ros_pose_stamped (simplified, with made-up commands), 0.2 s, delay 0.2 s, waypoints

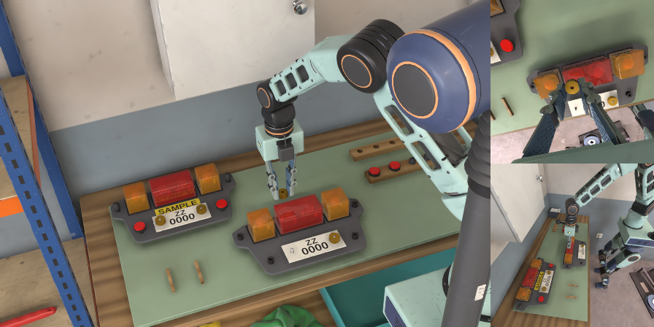R 506 222 154, 2 0 -100, 0 -100 0, 24. Base. Camera -565 561 1187, 74 -18 -64, -30 -95 -8
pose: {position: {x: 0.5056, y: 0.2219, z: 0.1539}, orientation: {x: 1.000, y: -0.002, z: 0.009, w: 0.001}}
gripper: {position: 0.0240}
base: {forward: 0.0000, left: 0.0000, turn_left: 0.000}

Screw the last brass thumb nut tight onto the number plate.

pose: {position: {x: 0.4562, y: 0.2313, z: 0.1519}, orientation: {x: 0.987, y: 0.158, z: 0.006, w: 0.002}}
gripper: {position: 0.0144}
base: {forward: 0.0000, left: 0.0001, turn_left: 0.000}
